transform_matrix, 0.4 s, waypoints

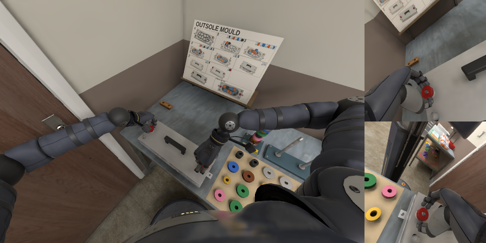R 280 -161 83, 1 0 -100, -51 86 -1, 38, tips 15 21 124, 24 74 126, 6 74 125, -10 40 61, -21 39 55. L 535 50 81, 0 0 -100, -74 67 0, 26, tips 16 -27 124, 23 -68 125, 6 -68 125, -10 -40 63, -21 -39 57. Base. Head -14 52. Camera 124 -18 630, 60 -15 -79, -25 -97 0
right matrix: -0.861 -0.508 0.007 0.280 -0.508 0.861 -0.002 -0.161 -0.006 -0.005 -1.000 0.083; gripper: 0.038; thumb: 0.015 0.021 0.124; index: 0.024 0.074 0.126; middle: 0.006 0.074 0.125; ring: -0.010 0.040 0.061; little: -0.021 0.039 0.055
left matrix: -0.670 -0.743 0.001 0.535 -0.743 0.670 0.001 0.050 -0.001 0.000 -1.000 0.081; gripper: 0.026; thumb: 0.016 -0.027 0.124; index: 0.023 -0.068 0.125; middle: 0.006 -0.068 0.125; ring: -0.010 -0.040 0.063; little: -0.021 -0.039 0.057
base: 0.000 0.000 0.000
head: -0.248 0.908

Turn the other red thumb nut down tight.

right matrix: -0.381 -0.925 0.006 0.280 -0.925 0.381 -0.004 -0.161 0.001 -0.007 -1.000 0.084; thumb: 0.015 0.020 0.124; middle: 0.007 0.073 0.126; ring: -0.010 0.040 0.064; little: -0.021 0.039 0.059
left matrix: -0.972 -0.234 0.002 0.535 -0.234 0.972 0.002 0.050 -0.003 0.002 -1.000 0.081; gripper: 0.012; thumb: 0.016 -0.037 0.122; index: 0.023 -0.063 0.124; middle: 0.006 -0.060 0.124; ring: -0.010 -0.040 0.060; little: -0.021 -0.040 0.054
head: -0.247 0.908
